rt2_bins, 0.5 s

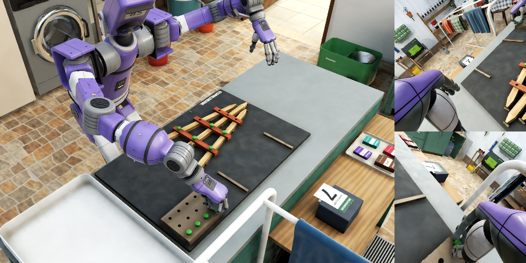R 741 -199 51, 0 0 -100, 92 39 0, 8, tips 15 34 124, 24 57 125, 6 57 125, -10 41 65. L 472 387 229, 0 0 -100, -97 25 0, 96, tips 15 12 123, 21 -106 124, 4 -106 125, -13 -107 122. Base. Camera 1214 -783 1007, -52 55 -65, 73 68 0

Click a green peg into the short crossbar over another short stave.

0 122 134 159 128 128 135 255 128 130 127 127 126 128 128 127 127 128 128 125 128 128 128 128 128 128 0 128 128 128 128 128 128 128 128 128 128 128 128 128 128 128
